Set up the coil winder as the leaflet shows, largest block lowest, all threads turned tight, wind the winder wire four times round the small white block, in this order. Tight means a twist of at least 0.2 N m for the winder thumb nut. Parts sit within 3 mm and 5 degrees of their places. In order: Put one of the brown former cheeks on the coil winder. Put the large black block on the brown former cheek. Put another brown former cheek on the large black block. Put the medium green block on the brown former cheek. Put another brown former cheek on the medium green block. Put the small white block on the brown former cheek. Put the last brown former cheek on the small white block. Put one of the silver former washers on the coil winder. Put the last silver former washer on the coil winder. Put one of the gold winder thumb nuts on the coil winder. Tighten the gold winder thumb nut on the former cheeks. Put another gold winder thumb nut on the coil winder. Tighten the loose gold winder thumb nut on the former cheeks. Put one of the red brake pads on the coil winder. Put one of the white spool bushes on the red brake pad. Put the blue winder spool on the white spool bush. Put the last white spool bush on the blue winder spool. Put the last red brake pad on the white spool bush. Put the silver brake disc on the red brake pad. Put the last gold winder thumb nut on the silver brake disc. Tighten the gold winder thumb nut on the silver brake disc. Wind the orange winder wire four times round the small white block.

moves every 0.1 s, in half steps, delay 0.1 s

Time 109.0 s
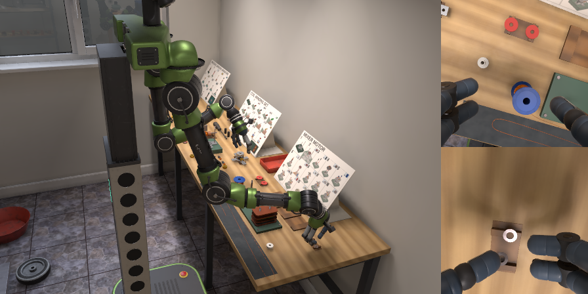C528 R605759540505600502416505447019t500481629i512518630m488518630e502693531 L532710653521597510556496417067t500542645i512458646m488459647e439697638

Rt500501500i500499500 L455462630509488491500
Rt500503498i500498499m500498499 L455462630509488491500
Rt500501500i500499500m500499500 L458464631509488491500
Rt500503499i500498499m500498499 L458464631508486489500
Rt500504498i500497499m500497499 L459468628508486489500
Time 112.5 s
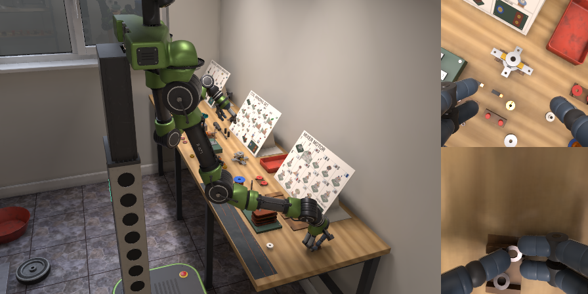C528 R606767540505600503414506450004t500489629i512510631m488510631e505692531 L516698704533591525570494428067t500542645i512458646m488459647e442697645

Rt500505501i500495500m500495500
Rt500501500i500499499m500499499
Rt500501498i500498498m500498498
hold
hold
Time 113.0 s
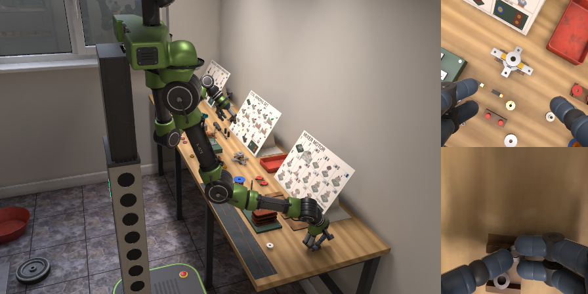C528 R606767540505600503414506450002t500490629i512509631m488508631e505692531 L516698704533591525570494428067t500542645i512458646m488459647e442697645

hold
hold
R499486498500496500500
R493466504500492500500
R474448523500482500500
R447442546500470500500
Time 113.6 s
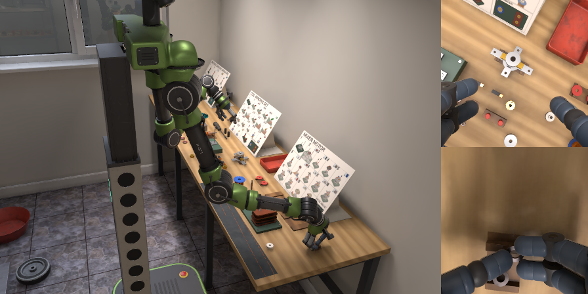C528 R605765540505600503415506448002t500490629i512509631m488508631e504692531 L516698704533591525570494428067t500542645i512458646m488459647e442697645

R423442568500462500500
R409446580500460500500
R402448585501460502500
R402452588501460502500
R400456589501460502500
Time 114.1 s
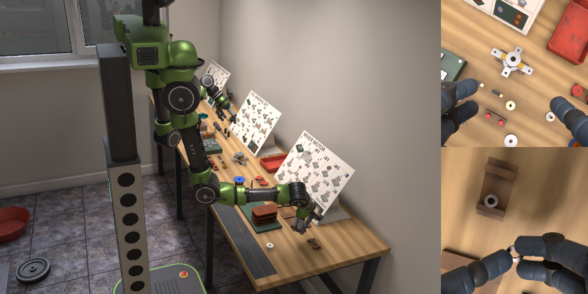C528 R591753553505600503429506430002t500490629i512509631m488508631e491696533 L516698704533591525570494428067t500542645i512458646m488459647e442697645

R398458590503460501500
R396462591503458501500
R398466590503458501500
R410478579501460502500
R429490562501464502500
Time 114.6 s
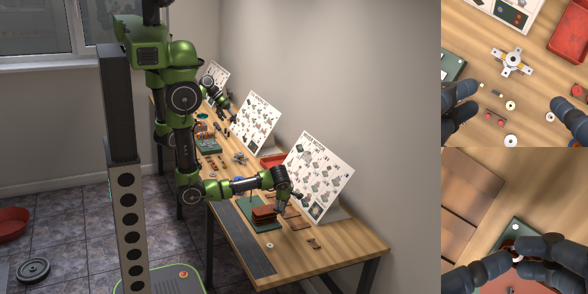C528 R571744572504600505451506413002t500490629i512509631m488508631e477697534 L516698704533591525570494428067t500542645i512458646m488459647e442697645

R455508539501472502500
R476520519
R489522506
R497516499
hold
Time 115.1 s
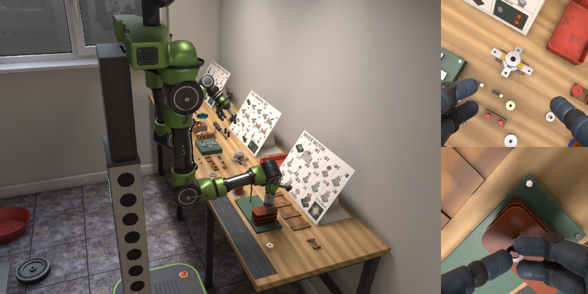C528 R561745581502600505468506406002t500490629i512509631m488508631e473697533 L516698704533591525570494428067t500542645i512458646m488459647e442697645

hold
hold
hold
R498506496
R498508496
R498512496
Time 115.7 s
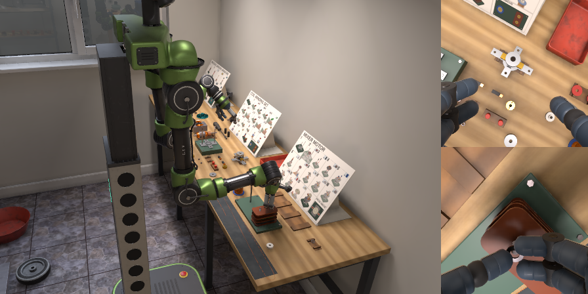C528 R561746581502600505468506406002t500490629i512509631m488508631e473697533 L516698704533591525570494428067t500542645i512458646m488459647e442697645

R498512496
hold
hold
hold
hold
Ri500500499m500500499
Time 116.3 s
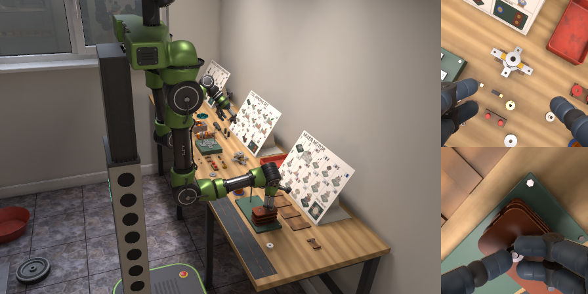C528 R561747581502600506468506406002t500490629i512509630m488508631e473697533 L516698704533591525570494428067t500542645i512458646m488459647e442697645

Rt500498500i500503500m500503499
Rt500494500i500506500m500507500
Rt500493500i500507500m500507500
Ri500505500
Rm500503500
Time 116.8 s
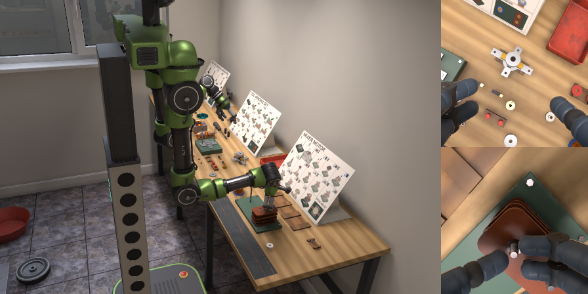C528 R561747581502600506468506406011t500485629i512513630m488513630e473697533 L516698704533591525570494428067t500542645i512458646m488459647e442697645

hold
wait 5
R501484497t500496500i500505500m500504500
R503468494500502500500
R515466485496514502500m500504500
R532480474491526505500
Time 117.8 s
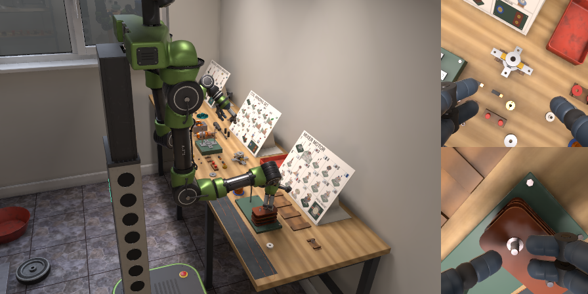C528 R561745581502600506468506406021t500480629i512519630m488518631e473697533 L516698704533591525570494428067t500542645i512458646m488459647e442697645

R551500460488536507500
R566514449486540507500
R578524441486542507500
R584530436484544508500
R586536432485544510500
